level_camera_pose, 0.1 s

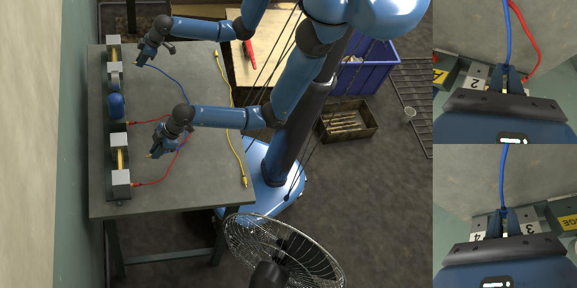R -170 1359 1286, -42 91 -4, 8 0 -100, 14. L -73 1352 838, -40 90 -14, 33 0 -94, 14. Base. Camera 1439, 9 83 55, 99 -11 0
R458840571458591496508500400014 L482838460460590486533500406014 B500500500

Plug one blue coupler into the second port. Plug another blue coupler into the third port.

R457840571458591494514500401000 L477839460458590491522500402000
